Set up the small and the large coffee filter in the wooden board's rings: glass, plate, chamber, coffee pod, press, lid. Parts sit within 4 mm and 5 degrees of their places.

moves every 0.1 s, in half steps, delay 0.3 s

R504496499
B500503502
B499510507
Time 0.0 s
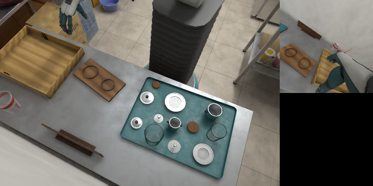C563 R424672423500600500445500417096t515488623i521606624m504606625r487607622l472604602e459675501

B498521514
R509494494 B497531521
B495540527
B494548532
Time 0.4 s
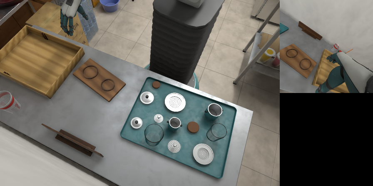C563 R428672419501600500446500416096t515488623i521606624m504606625r487607622l472604602e463675496

B494555536
B493559540
B492562542
B492562542
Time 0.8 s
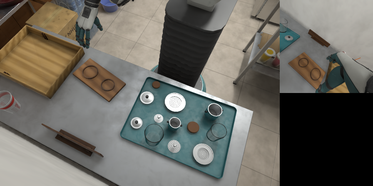C563 R453672397500600500455500411096t515488623i521606624m504606625r487607622l472604602e480675477

B492561542
B492559541
B493556538
B494550533
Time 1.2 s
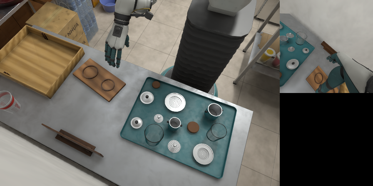C563 R493672370500600500468500405096t515488623i521606624m504606625r487607622l472604602e503675456

B495543529
B497534523
B498524517
B499513509
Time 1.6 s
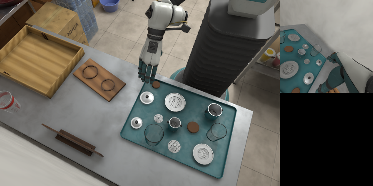C563 R522672354500600500477500403096t515488623i521606624m504606625r487607622l472604602e525674441

hold
hold
hold
hold
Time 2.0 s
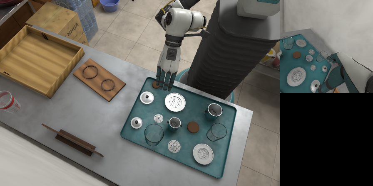C563 R529672351500600500480500402096t515488623i521606624m504606625r487607622l472604602e532674437

hold
hold
hold
hold
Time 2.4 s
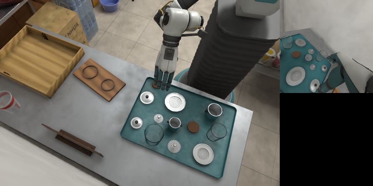C563 R528672352500600500479500402096t515488623i521606624m504606625r487607622l472604602e533675436

hold
hold
hold
R518484488499500494500t500505501i500495501m500495500r500495500l500497502
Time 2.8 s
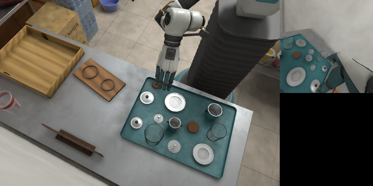C563 R528672351500600500479500402096t515488623i521606624m504606625r487607622l472604602e532675436

R532476475497500486500
R552494457495500476500t500505501i500494501m500495500r500495500l500497502
R566524444494502471500t500505501m500499500r500496500l500497502
R575544436491502467500t500518502i500491501m500496500
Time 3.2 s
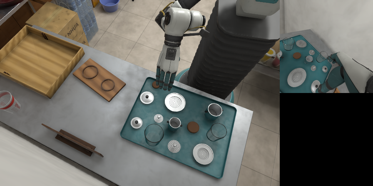C563 R531670349505600499479500402095t515492624i521601625m504602625r488602622l472602604e535676432

R575552438491502467500t500506501i500498500m500498500
R574558440491502467500t500514501i500493501m500495500
R570560443492502469500t500491498i500504499m500499500
R570562443492502469500
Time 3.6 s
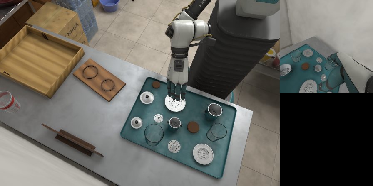C563 R546677337527596494479500402077t515504626i521594626m504599625r488599622l472598606e550684422

R570562443492500469500m500502500
R570566443492500469500i500502500m500501500
R569566445492502469500
R563560450492502471500
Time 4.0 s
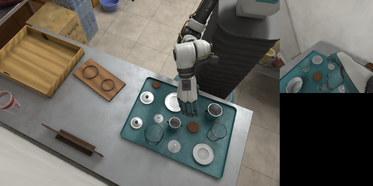C563 R561690325547588489478500402086t515497624i521597625m504598625r488599622l472598606e564691418

R556552456493502475500
R544540465494502481500
R534528475495502487500
R520514486
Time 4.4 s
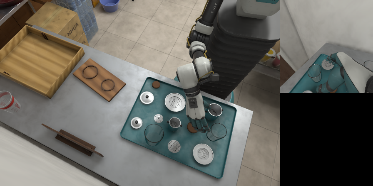C563 R574703314564575485477500403087t515496624i521598626m504598625r488599622l472598606e574693416

R507502496500500498500
hold
hold
hold
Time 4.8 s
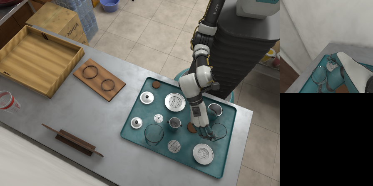C563 R578707310569571484477500403087t515496624i521598626m504598625r488599622l472598606e577693415

R502498502
hold
R505496503
R505494503
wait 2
R514508497
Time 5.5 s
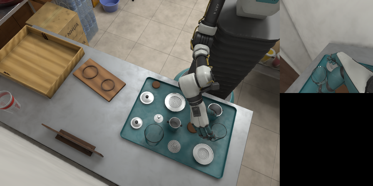C563 R578707310569571484477500403087t515496624i521598626m504598625r488599622l472598606e577693415

R524520495
R531534494
R531540494
R525542495
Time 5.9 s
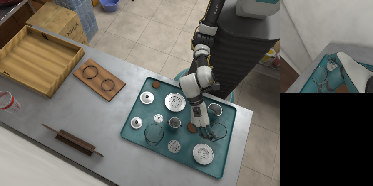C563 R581710309569571484477500403087t515496624i521598626m504598625r488599622l472598606e580694415

R518538498
R512530500
R508520500
R506508501
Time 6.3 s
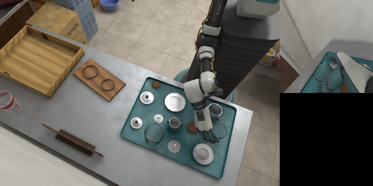C563 R585717308569571484477500403087t515496624i521598626m504598625r488599622l472598606e584694415

hold
R502498502
hold
hold
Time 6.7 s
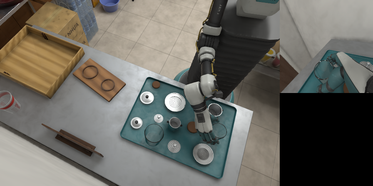C563 R586721308569571484477500403087t515496624i521598626m504598625r488599622l472598606e585695415

Rt500514501i500489500m500488500r500488500l500490503
Rl500489503
Rt500512500i500490500m500488500r500489500l500491502
Rt500502500i500501500m500495500l500499499
Ri500499500m500499500r500496500l499501499
Rt501511500i500495500m500498500l499502498
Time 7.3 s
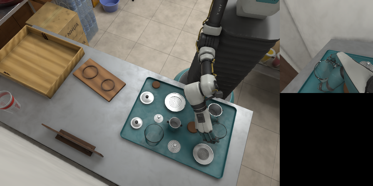C563 R586721308569571484477500403066t515507625i521589626m504588625r488588622l473585610e585695415

Rt501521498i500489499m500496499
Rt501523498i500489500m500494499
R497486505500504498500t501523497i499486499m500491499r500499500l500500499
R490468510500508498500i499485499m500490499r500497500l500498500
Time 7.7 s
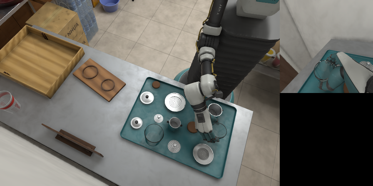C563 R586721308569571484477500403064t515508625i521588626m504586626r488583622l473583610e585695415

R472450522500514500500
R453440538500524502500
R437444551500534500500t502523497i500487500r500497499
R430452557500538500500
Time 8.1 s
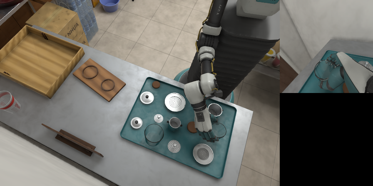C563 R585717309569570481473500404062t515510625i521587625m504586625r488581622l472583609e584696418

R428460557500538500500
R429466555500538500500
R429470555500538500500
R429472555500538500500
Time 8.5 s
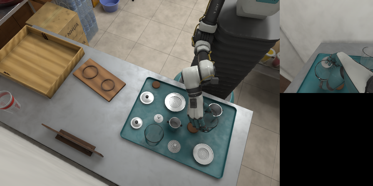C563 R571707319562571466451500413062t516510625i521587625m503586625r487580621l472582609e579700430

R429476555500538500500
R429478555500538500500
R429480555500538500500
R429482555500538500500t500523497m501491499r500498500
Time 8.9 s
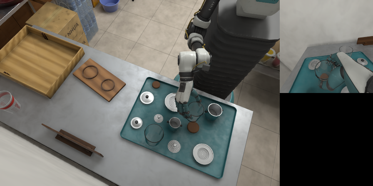C563 R555702329550571450430500429062t516510625i521586626m503586625r487580621l472582609e571700443

R431484553500540500500
R431486553500540500500
R431488553500538500500
R429490553500538500500
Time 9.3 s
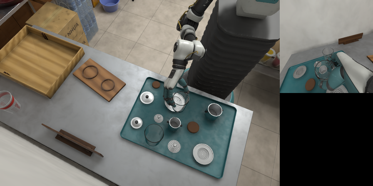C563 R540698340535571439413500450062t515510625i521586626m504586625r487580621l472582609e561697456

R429490551500540500500
R431492551500540500500
R433494550500540502500
R433496550500538502500
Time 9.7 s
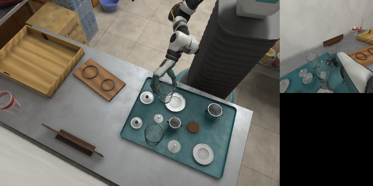C563 R524697351518571431403500476062t515510625i521586626m504586625r487580621l472582609e549690466

R431498551500538500500
R429500551500540500500
R430502549500540500500
R430504549502540500500
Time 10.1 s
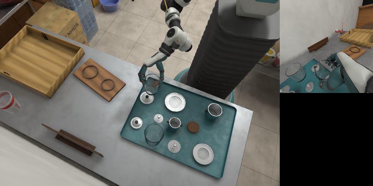C563 R509696361498571429400500503062t515510625i521586626m504586625r487580621l472582609e537678474

R430506549502540500500
R428508549500540500500
R430512549500538500500
R430516549500538500500
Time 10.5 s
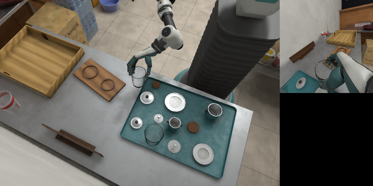C563 R493697372479571433405500530062t515510625i521586626m504586625r487580621l472582609e529668476

R436522546502538500500
R441526542502534502500
R453530532500528502500
R468532523500518500500
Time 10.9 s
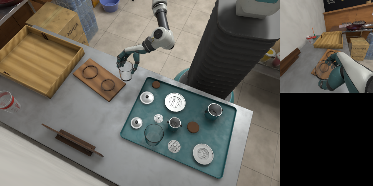C563 R476701383460571442418501557062t515510625i521586626m504586625r487580621l472582609e526664476

R484526511500510500500
hold
R502500500
hold
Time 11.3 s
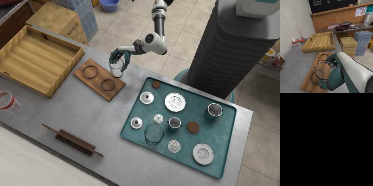C563 R469707389452571448427500568062t515510625i521586626m504586625r487580621l472582609e531671473

hold
hold
hold
R502494498
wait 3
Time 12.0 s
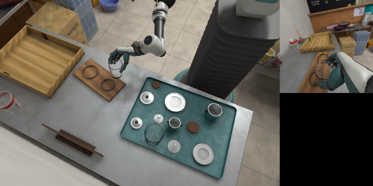C563 R468708389452571449427500569062t515510625i521586626m504586625r487580621l472582609e531672473

R487498486502500500500
R474500473504500497500
R463504460505502497500
R458508455505502497500
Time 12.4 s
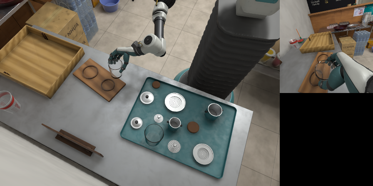C563 R467708388452571449427500569062t515510625i521586626m504586625r487580621l472582609e532673472

R460512455505500497500
R463516460504500497500
R476518474502500498500
R487520486502500500500
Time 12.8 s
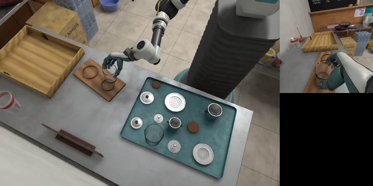C563 R459711380453574452428499569062t515510625i521586626m504586625r487580621l472582609e536680457

R497514496
R502510500
R502508502
R502510502
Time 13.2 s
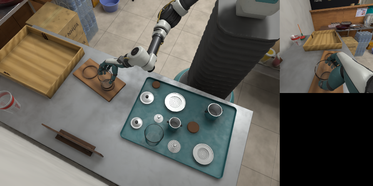C563 R455715376454576453428499569062t515510625i521586626m504586625r487580621l472582609e538683449

hold
R502506500
Rt499523497i498487499r501498500
hold
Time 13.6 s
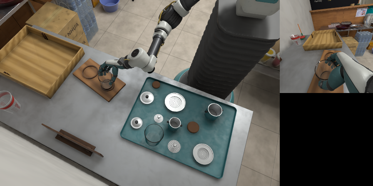C563 R455717376454575453428498569062t515510625i522586626m504586625r487580621l472582609e539684449

hold
R506484509500500498500
R514468518
R524462528500500498500
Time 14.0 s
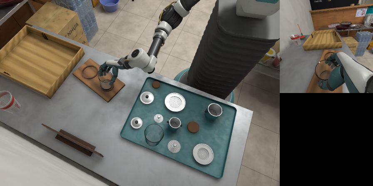C563 R455717376454575453428498569062t515509625i521586625m504586625r488580621l472582609e539684448

R534472536
R536482538
R533490532
R520494518
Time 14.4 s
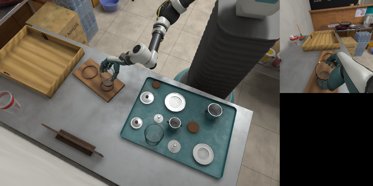C563 R459712381455576453428499569062t514509625i521586625m504586625r488580621l472582609e536680458

Rt502523497
hold
hold
R502496500500498500500
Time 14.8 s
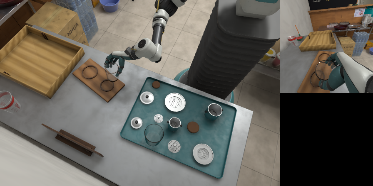C563 R463711385455576453428500569062t514509625i521586625m504586625r488580621l472582609e534677464

hold
hold
R487496486
R474496471502500500500
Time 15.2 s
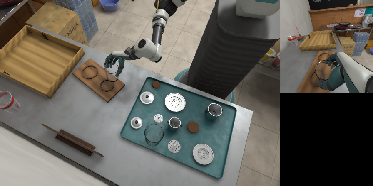C563 R463711385455576453427500568062t515509625i521586625m504586625r488580621l472582609e534677465

R465502456504500497500
R467506456
R474512464
R484514481
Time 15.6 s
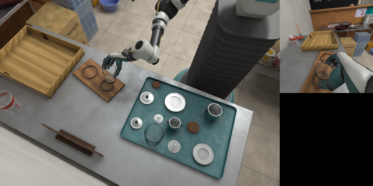C563 R458712380456577453427500568062t515509625i521586625m504586625r488580621l472582609e535680457

R494514493
R500510498500500500500
R502510502
R502508502
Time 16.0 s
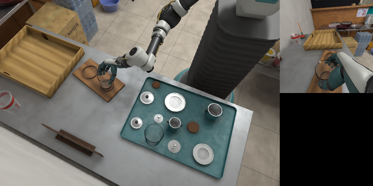C563 R454716375457577454427500568062t515509625i521586625m504586625r488580621l472582609e538682447

hold
R502506502
hold
hold
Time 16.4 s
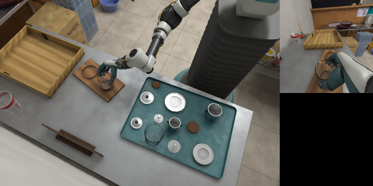C563 R454716375456577454427499568062t515509625i521586625m504586625r488580621l472582609e539683447

R505490503
R507476507
R515466515
R523464524
R531472531
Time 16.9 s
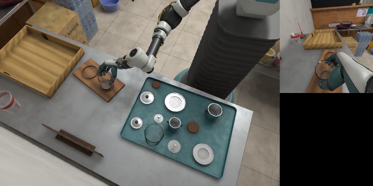C563 R454715376456577454427500568062t515509625i520586625m504586625r488580621l472582609e538682448

R533480532
R528490529
R523494522
R515496511
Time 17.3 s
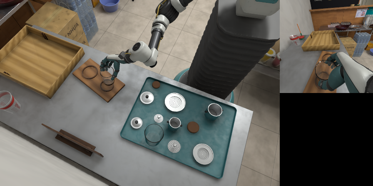C563 R459710381456577454427500568062t515509625i520586625m504586625r488580621l472582609e534679458

Rt499523497
hold
hold
R487496486502500500500
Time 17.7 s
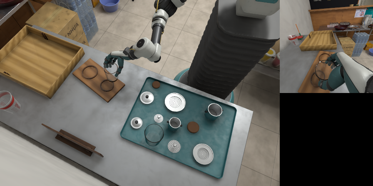C563 R462710384457577454427500568062t515509625i520586625m504586625r488580621l472582609e533677463

R474498473504500497500
R468504462504500497500
R468512462505500497500
R478518472
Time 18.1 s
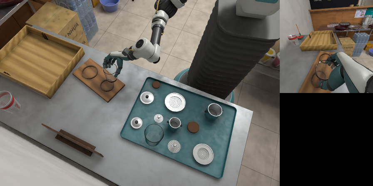C563 R460710382457578455427500568062t514509625i520586625m504586625r488580621l472582609e534678458

R489520484
R497516496
R502510500
R502508502
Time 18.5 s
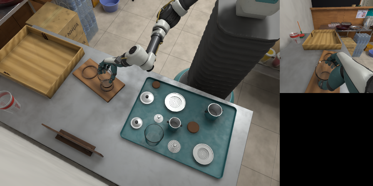C563 R454714376459580457427499568062t514509625i520586625m504586625r488580621l472582609e537682447

R502510502
Rt502524497i500488500m501491498r500498500
hold
hold
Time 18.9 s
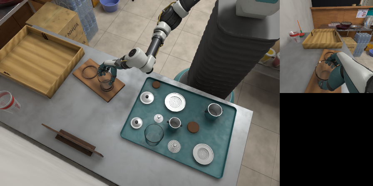C563 R454718375458580457427499568062t514509625i521586625m504586625r488580621l472582609e538683446

Rt500512500i499494500m500495500r500499500
Rt499500500i499500500m500500501r501500500
Rt499498500i500502500m500502500r500502500l500502500
R502498500t499496500i500504500m500504500r500505500l500503500
Rt500489500i500510500m500510500r500514499l500510499
Rr500515500l501511498
Ri500504500m500505500r500510500
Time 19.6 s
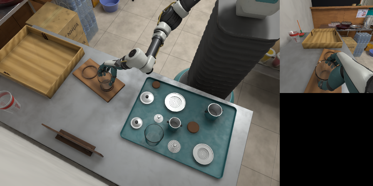C563 R454718375458580457427499568066t515507625i521588626m504588626r488581621l472584609e538683446

Rt500499500l500505498
hold
hold
hold
